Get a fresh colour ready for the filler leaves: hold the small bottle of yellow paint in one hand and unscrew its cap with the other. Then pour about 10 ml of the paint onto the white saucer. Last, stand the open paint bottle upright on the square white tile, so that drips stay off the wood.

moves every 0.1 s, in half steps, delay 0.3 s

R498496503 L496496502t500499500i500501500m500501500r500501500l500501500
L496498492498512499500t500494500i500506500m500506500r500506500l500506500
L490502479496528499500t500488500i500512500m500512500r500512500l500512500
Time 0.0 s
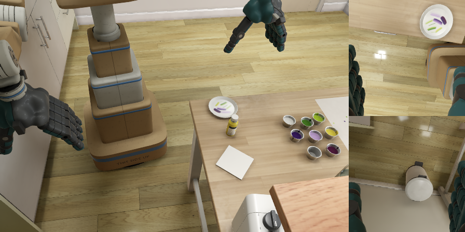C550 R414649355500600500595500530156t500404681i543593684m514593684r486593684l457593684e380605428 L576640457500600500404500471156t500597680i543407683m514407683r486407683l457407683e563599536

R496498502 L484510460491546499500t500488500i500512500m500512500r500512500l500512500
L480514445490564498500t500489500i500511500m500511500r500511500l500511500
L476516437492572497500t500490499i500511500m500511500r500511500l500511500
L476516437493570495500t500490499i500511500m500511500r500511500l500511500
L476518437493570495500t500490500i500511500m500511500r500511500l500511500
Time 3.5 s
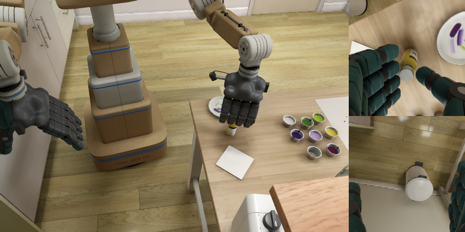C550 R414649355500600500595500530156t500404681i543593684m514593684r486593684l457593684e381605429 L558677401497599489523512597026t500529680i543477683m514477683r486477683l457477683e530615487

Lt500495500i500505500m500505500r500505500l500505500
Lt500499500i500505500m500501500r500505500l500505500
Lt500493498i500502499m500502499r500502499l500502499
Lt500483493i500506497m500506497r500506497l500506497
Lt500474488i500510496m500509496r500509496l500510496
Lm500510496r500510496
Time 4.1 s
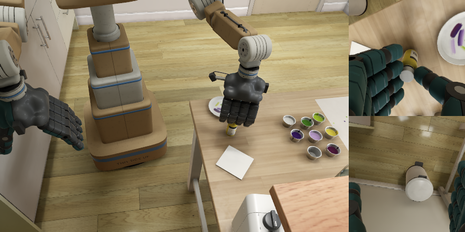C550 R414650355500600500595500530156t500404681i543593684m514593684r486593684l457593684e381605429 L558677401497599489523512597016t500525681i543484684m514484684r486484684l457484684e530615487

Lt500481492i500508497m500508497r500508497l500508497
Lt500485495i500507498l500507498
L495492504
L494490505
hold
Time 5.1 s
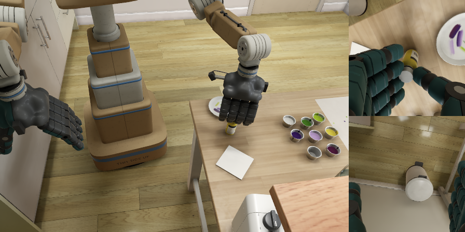C550 R414649355500600500595500530156t500404681i543593684m514593684r486593684l457593684e381605429 L558677401497599489523512597012t500522679i543484683m514484683r486484683l457484683e530616488

R540552537517542461500t500510499i500489499m500489499r500489499l500489499 L419456495491572506500t500480492i500509497m500509497r500509497l500509497
R543556540521546459500t500509499i500489500m500489500r500489500l500489500 L404478491488586506500t500478491i500510496m500510496r500510496l500510496
R545556541524548458500t500510499i500489500m500489500r500489500l500489500 L399498491485590507500t500477490m500511496r500511496
R546554542526548459500t500510499i500488500m500488500r500488500l500488500 L399510491483590507500
R545552541527548461500t500511500i500489500m500489500r500489500l500489500 L402512490481588506500
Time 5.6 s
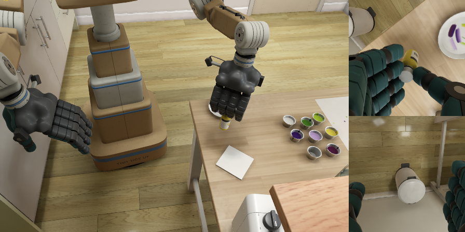C550 R422659361522597507597477505141t500414681i543581684m514581684r486581684l457581684e376612432 L548666400491599486552517584012t500522679i543484683m514484683r486484683l457484683e530616488

R543550540532548461500t500511500i500489500m500489500r500489500l500489500 L404516491479584505500
R540550540536548462500t500511500i500489500m500489500r500489500l500489500 L404518491478584507500
R540548540540548464500t500511500i500489500m500489500r500489500l500489500 L404522491477582506500
R542546541541548465500t500511500i500489500m500489500r500489500l500489500 L406526491475578505500
R542544544543546466500t500511500i500488500m500488500r500488500l500488500 L406528491472576505500
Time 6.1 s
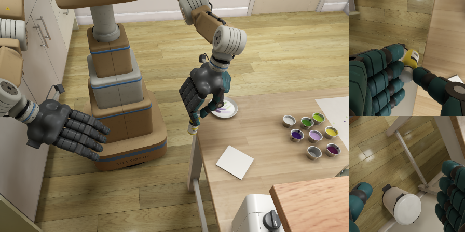C550 R435674371559580511575451455112t500427681i543565684m514565684r486565684l457565684e368624443 L521669397473595485595529514012t500522679i543484683m514484683r486484683l457484683e520622487

R542546544544544468500t500511500i500488500m500488500r500488500l500488500 L405528490472574505500
R539538539541540473500t500511500i500488500m500488500r500488500l500488500 L411526487473564503500
R532532534535534478500t500511500i500495500m500495500r500495500l500495500 L425522489476554503500
R523522526526524484500t500512500i500495500m500495500r500495500l500495500 L444514493482540502500
R515516520521516488500t500502500i500498500m500498500r500498500l500498500 L461508497487528501500
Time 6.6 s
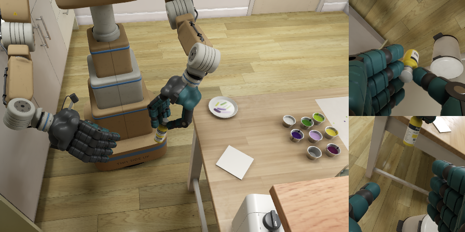C550 R447686381584553506530462412082t500441681i543549684m514549684r486549684l457549684e367635456 L494677394459590489575527440012t500522679i543484683m514484683r486484683l457484683e507625483

R508506510512508494500t500510499i500493499m500493499r500493499l500493499 L478504500493514503500
Rt500504500i500498500m500498500r500498500l500498500
R502494504t500505500 L499496504500500500500t500480492
Rt500507499i500498500m500498500r500498500l500498500 Lt500485495i500507498m500508497r500508497l500507498
Rt500502500i500501500m500501500r500501500l500501500 Lt500486495
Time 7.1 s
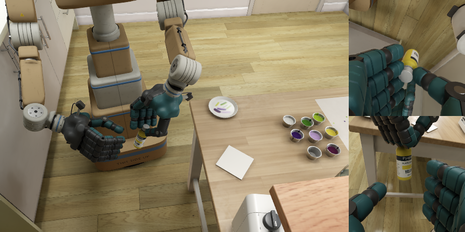C550 R453693387592540499506482402064t500451681i543541684m514541684r486541684l457541684e368639463 L480682391454588491549517415012t500522679i543484683m514484683r486484683l457484683e499625480

L501496503
Lt500485495
R501494503
R501492506
hold
hold
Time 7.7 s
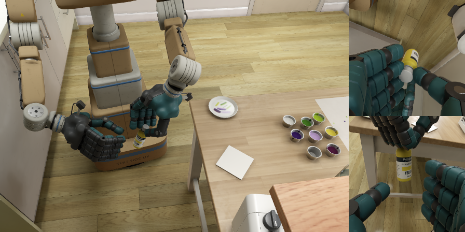C550 R453693387592540499506482402057t500457680i543540684m514540684r486540684l457540684e368639464 L480682391454588491549517415012t500522679i543484683m514484683r486484683l457484683e499625480

hold
R515498506t500504500i500496500m500496500r500496500l500496500
R533500508499502502500i500498500m500498500r500498500l500498500
R546506510t500512498i500495499m500495499r500495499l500495499
R550510508498500503500t500503500i500497500m500497500r500497500l500497500
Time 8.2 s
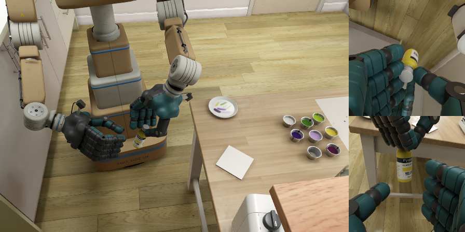C550 R453692387592540499506482402057t500457680i543540684m514540684r486540684l457540684e368640464 L480682391454588491549517415012t500523679i543485683m514484683r486484683l457485683e499625480

R547512506t500509498i500495499m500495499r500495499l500495499
R539510503t500501500i500499500m500499500r500499500l500499500
R527508504t500506500i500494500m500494500r500494500l500494500
R518504503t500510501i500490501m500490501r500490501l500490501
R512500504t500510501i500489501m500489501r500489501l500489501
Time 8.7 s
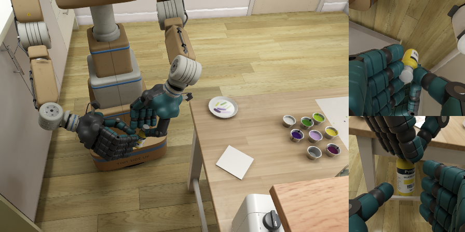C550 R465695389591541498507481402046t500464680i543535683m514535683r486535683l457535683e376639463 L480682391454588491549517415012t500523679i543485683m514484683r486484683l457485683e499625480

R508498503t500510501i500489500m500489500r500489500l500489500
Rt500505498i500499499m500499499r500499499l500499499
Rt500515493i500497497m500497497r500496497l500496497 Lt500482493i500508497m500509496r500509496l500508497
Rt500525488i500493496m500493496r500493496l500493496 Lt500480492i500509497m500511496r500511496l500509497
Lt500477491i500510496m500512495r500512495l500510496
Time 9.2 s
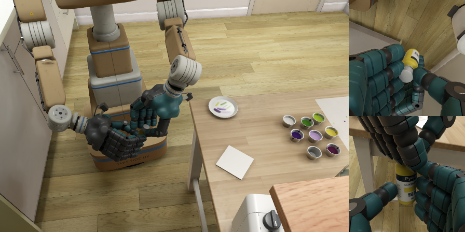C550 R470697389591542498506481402029t500471681i543526684m514526684r486526684l457526684e380637461 L480682391454588491549517415012t500523679i543484683m514484683r486484683l457484683e499625480

Rt500523491i500488497m500488497r500487497l500488497 L498496503499498502500
Ri500487497m500487497 L498496503505488503500
L499496504513476506500t500478491
R501496503r500487496 L499496504519462508500
L501496506524448512500
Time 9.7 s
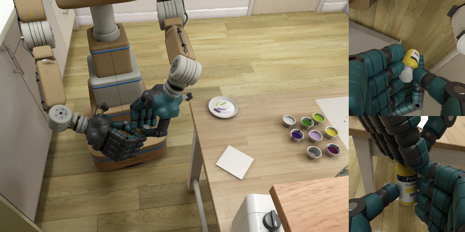C550 R470697389591542498506481402026t500475678i543527683m514527683r486527683l457527683e380637462 L480682391454588490550517415012t500522679i543485683m514485683r486485683l457485683e499625481

L500496507530434516500t500483493i500508497m500510496r500510496l500508497
L500496507536426518500t500483494r500509496
L498496506538420519500t500481492i500509496m500511495r500511495l500509496
L498496506538420519500t500478491i500510496m500512495r500512495l500510496
L498496506538418519500
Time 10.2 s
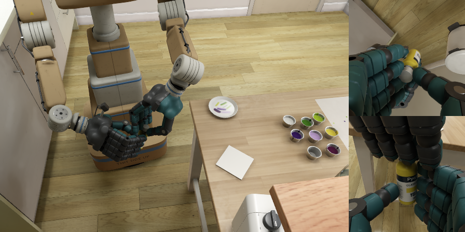C550 R470697389591542498507481402025t500475678i543526684m514526684r486526684l457526684e381637461 L480682391450586487577537448012t500522679i543485683m514485683r486485683l457485683e500627483

L498494506538418519500
L497494505538420519500
L497494505538422519500
L497494505538420519500
L495494504538418519500
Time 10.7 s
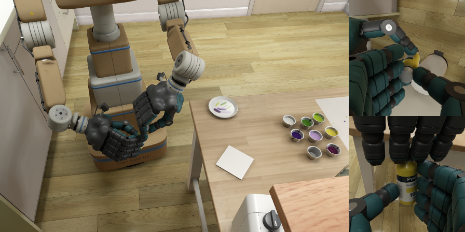C550 R470697389591542498507481402025t500475678i543526684m514526684r486526684l457526683e380637461 L480682392449583477578555530012t500522679i543485683m514485683r486485683l457485683e500632490

L495494504538420519500
L496494502538420519500
L496494502538420519500
L496492502538420519500
L496492502538420519500
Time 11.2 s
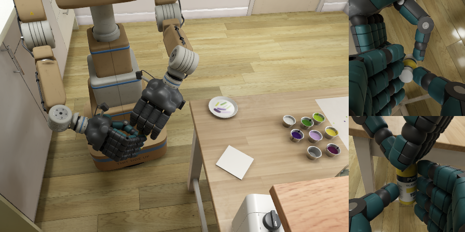C550 R470697389591542498507481402025t500475678i543526684m514526684r486526684l457526683e380637461 L480681392455584470520542589012t500522679i543485683m514485683r486485683l457485683e496636494

L496492502539420517500
L496492499539420517500
L496492499538420519500
L497494501538420519500
L497494501538422519500
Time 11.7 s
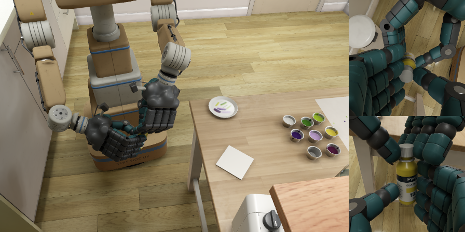C550 R470697389591542498506481402025t500475678i543526684m514526684r486526684l457526683e380637461 L480681392464588470444506583012t500522679i543485683m514485683r486485683l457485683e492637494

L498492499538420519500
L500494500538420519500
L500492500538420519500
L500494500538420519500
Rt500521493i500487496m500487496 L502494501536420518500
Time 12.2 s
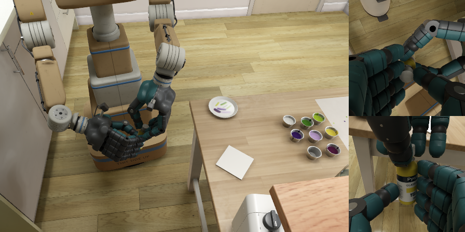C550 R470697388591542498506482402025t500475678i543526684m514526684r486526684l457526684e380637461 L479681392470592477405473516012t500523679i543485683m514485683r486485683l457485683e490633489

L502494501536422518500
L502494501532430517500
L502494501527442514500
L503494502514468507500
L502492504503490502500
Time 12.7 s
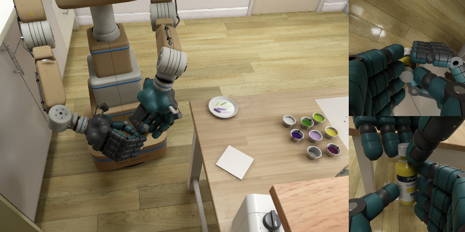C550 R470697388591542498506481402025t500474679i543526684m514526684r486526684l457526683e380637461 L480681391467594487430467437012t500523679i543485683m514485683r486485683l457485683e493629483

L502490504
L502492504t500482493i500507497m500509496r500509496l500507497
Lt500485495i500506498m500508497r500507497l500506498
hold
hold
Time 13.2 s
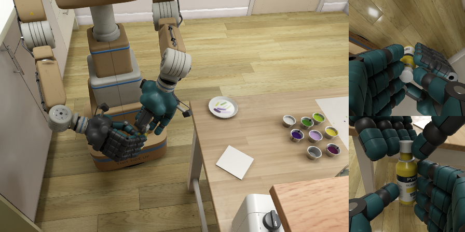C550 R470697389591542498506482402025t500474679i543526683m514526684r486526684l457526683e381637461 L480679391465593489453472416012t500523679i543485683m514485683r486485683l457485683e495627482

hold
hold
L502498504
hold
hold
hold
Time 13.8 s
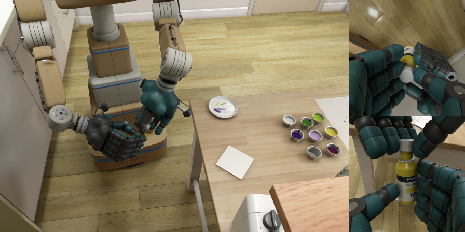C550 R470697388591542498506482402025t500474679i543526683m514526684r486526684l457526683e381637461 L480679391465593489452472417012t500523680i543485683m514485683r486485683l457485683e495627482

L519478508498510496500
L543458515493522493500
L566454521486540488500t500482493i500507497m500509496r500509496l500507497
L582466525483556483500t500479492i500508497m500510496r500510496l500508497
L583484524485564480500t500477490i500510496m500511495r500511495l500510496
L580500522486564478500
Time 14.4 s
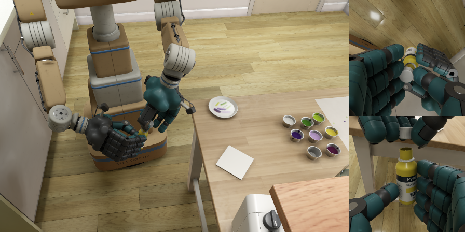C550 R470697389591542498506481402025t500474679i543525683m514526683r486526683l457525683e381637461 L485675393467594489445471421012t500523680i543485683m514485683r486485683l457485683e498627482

L576512516489564478500
L577518515490562476500
L576518514493562475500
L576520516494562477500
L575520515494564477500
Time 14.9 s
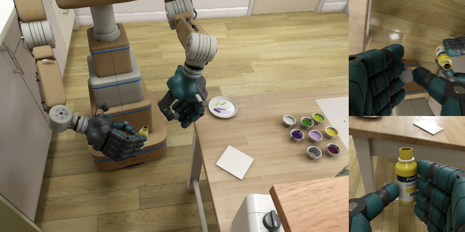C550 R470697389591542498506481402025t500474679i543525683m514525683r486526683l457525683e381637461 L508673398479597491407477470011t500522679i543485683m514485683r486485683l457485683e508626485

L575520515494564477500
L575520515496564478500
L573526514499562477500
L560540512499552480500
L545550509500538486500
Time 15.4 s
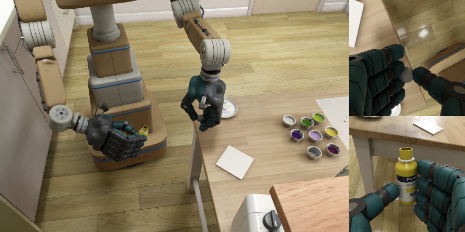C550 R470697389591542498506481402025t500474679i543525683m514525683r486526683l457525683e381637461 L530680402496600493405498530011t500522679i543485683m514485683r486485683l457485683e515625487

L526550508500524490500
L508538506500512493500
L499520504
L496502502
Lt500480492i500509497m500510496r500510496l500508497
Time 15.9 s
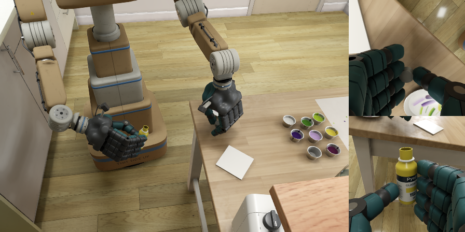C550 R470697389591542498506481402025t500474679i543525683m514525683r486526683l457525683e381637461 L546691404508599492426511567011t500522679i543485683m514485683r486485683l457485683e517626490

Lt500485495i500506498m500508497r500508497l500506498
hold
hold
L496494499
hold
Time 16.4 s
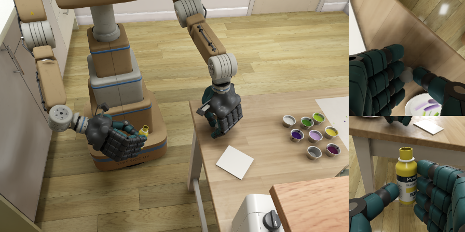C550 R470697389591542498506481402025t500474679i543525683m514525683r486526683l457525683e381637461 L546695404509599492428512568012t500523679i543485683m514485683r486485683l457485683e517626490

hold
L496496502
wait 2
L498498503
L497502505499500502500
L497504505
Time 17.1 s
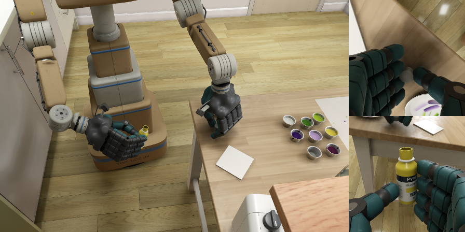C550 R470697389591542498506481402025t500474679i543525683m514525683r486526683l457525683e381637461 L545695404509599492428512568012t500523680i543485683m514485683r486485683l457485683e516626490

L499504504
L498504503498500499500
L498496503500500500500t500482493i500507497m500509496l500507497
Lt500481492i500508497m500510496r500509496l500508497
Rt500520493i500487495m500487495r500487495
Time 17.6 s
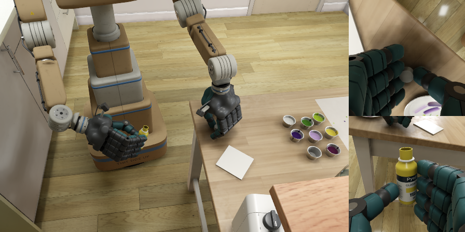C550 R470697389591542498506481402025t500474679i543525683m514525683r486526683l457525683e381637461 L545696404508599492428512568012t500523680i543485683m514485683r486485683l457485683e516627490

hold
hold
hold
Lt500484494i500507498m500508497r500508497l500507498
L496494502498500499500t500493498i500503499m500503499r500503499l500503499
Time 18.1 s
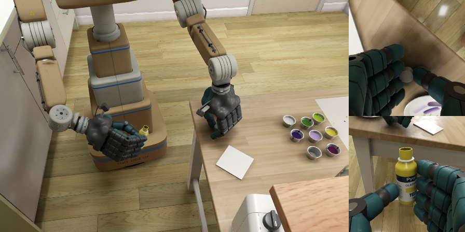C550 R470697389591542498506481402025t500474679i543525683m514525683r486525683l457525683e381637461 L545696404508599492428511568012t500523679i543485683m514485683r486485683l457485683e516627490

Lt500501500i500499500m500499500r500499500l500499500
Lt500501500i500499500m500499500r500499500l500499500
L499496502t500501500i500498500m500498500r500498500l500498500
Lt500502500i500498500m500498500r500498500l500498500
Lt500503500i500497500m500497500r500497500l500497500
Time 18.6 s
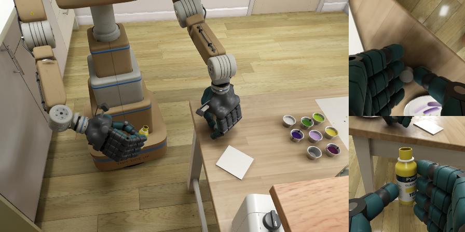C550 R470697389591542498506481402025t500474679i543525683m514525683r486525683l457525683e381637461 L545696404508599491428512568015t500524680i543484683m514484683r486484683l457484683e516627491

Lm500497499r500497499
Lt500503499
Lt500503500
L496494502t500503500
R503486499499502497500 L494474501497498501500t500510500i500491500m500491500r500491500l500491500
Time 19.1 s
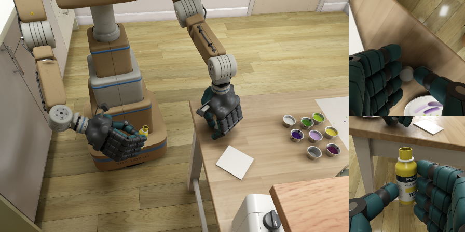C550 R470697389591542498506481402025t500474679i543525683m514525683r486525683l457525683e381637461 L545696404508599491428512568020t500526680i543480683m514480683r486480683l457480683e516627490

R511476495500502493500 L491448496492498504500t500514500i500485500m500485500r500485500l500485500
R520462489501504488500 L480422491480494511500t500515501i500482501m500482501r500482501l500482501
R526452484500504486500 L465410488469492517500t500510501
R529448483500504486500 L452414489458492522500
R527450485501506484500 L444430490453492528500
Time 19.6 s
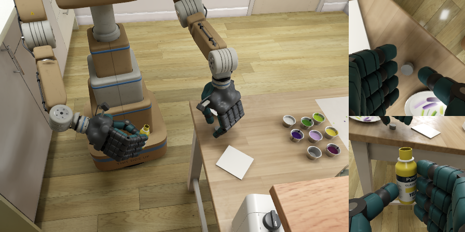C550 R472695387592539497505481402025t500474679i543525683m514525683r486525683l457525683e381637461 L544689403506599487426514566039t500535680i543470683m514470683r486470683l457470683e517628492

R529448486501506484500 L439442494451490532500t500501500
R529448483502506487500 L440446495451490532500
R529448483503506485500 L440446499453490533500
R529450483501506484500 L437444500453490536500
R529448483500506486500 L431444498454490538500
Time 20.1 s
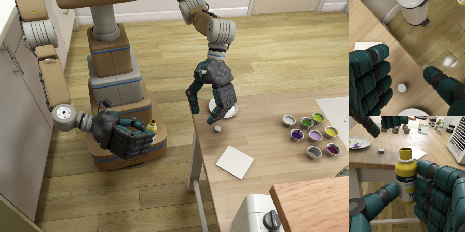C550 R481681382596525493497482402025t500474679i543525683m514525683r486525683l457525683e384634458 L530669400488585448417520552055t500542680i543461684m514461684r486461684l457461684e522635510

R526448484502506487500t500525490i500489497m500489497r500489497 L427444496457490541500
R524452487502506487500 L431448494461490539500
R520462489502504490500 L441456491467490533500
R516468491501504491500 L457466492476492527500
R511474495500504493500 L473476493482494522500
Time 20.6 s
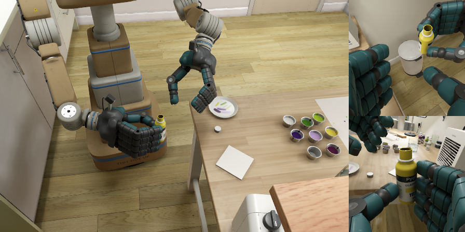C550 R489668376598513488490485402025t500474679i543525683m514525683r486525683l457525683e389631455 L512654398472550418407508537055t500542680i543461684m514461684r486461684l457461684e517643530

R504486501 L485484497489496512500
hold
hold
hold
hold
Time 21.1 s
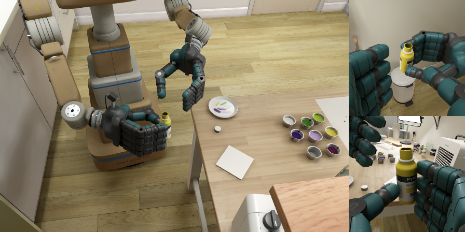C550 R493663374599507485486487402025t500474679i543526684m514526684r486526684l457525683e391629453 L504647396469529409405496531055t500542680i543461684m514461684r486461684l457461684e506647535

hold
R494494505
R492494504
hold
hold
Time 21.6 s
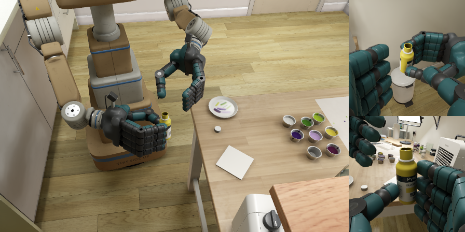C550 R493663374599507485486487402025t500474679i543526684m514526684r486526684l457525683e391629453 L504647396469529409405496531055t500542680i543461684m514461684r486461684l457461684e506647536

hold
hold
hold
hold
hold
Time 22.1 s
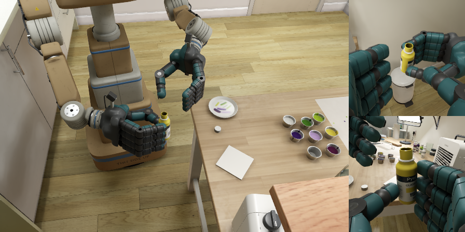C550 R492663374599507485486487402025t500474679i543526684m514526684r486526684l457525683e391630454 L504647396469529409405496531055t500542680i543461684m514461684r486461684l457461684e506647536

hold
L490504486498500496500t500498500i500501500m500501500r500501500l500501500
L484510467496500492500t500493499i500504499m500504499r500504499l500504499
L481514450497498491500t500498500i500502500m500502500r500502500l500502500
L478516444498498492500t500492498i500504499m500504499r500504499l500504499
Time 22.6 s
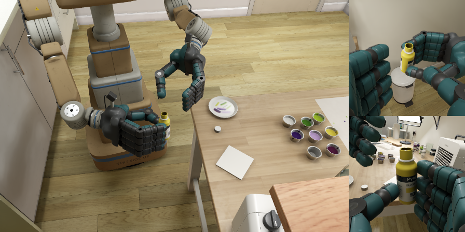C550 R492663374599507485486487402025t500474679i543526684m514526684r486526684l457525683e391630454 L504648396470529409405497531055t500542680i543461684m514461684r486461684l457461684e506647536

L479516446499500494500t500501500i500501500m500501500r500501500l500501500
L482512456t500498500i500503500m500503500r500503500l500503500
L488508468t500494501i500507500m500507500r500507500l500507500
L492504480t500489500i500511500m500511500r500511500l500511500
L494500488t500489500i500512500m500512500r500512500l500512500
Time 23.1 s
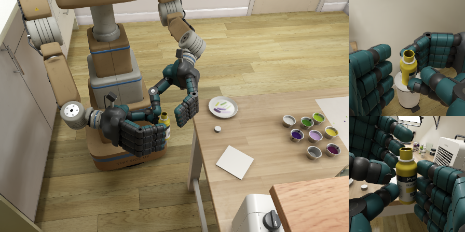C550 R492663374599507485486487402025t500474679i543526684m514526684r486526684l457525683e391630454 L499653382471529409405504531047t500537680i543464683m514464683r486464683l457464683e499647524

L496498492t500489500i500511500m500511500r500511500l500511500
R497494505 Lt500496499i500499500m500499500r500499500l500499500
Lt500488495i500500498m500500498r500500498l500500498
Lt500478490i500504497m500504497r500504497l500504497
Lt500477490i500507497m500507497r500507497l500507497
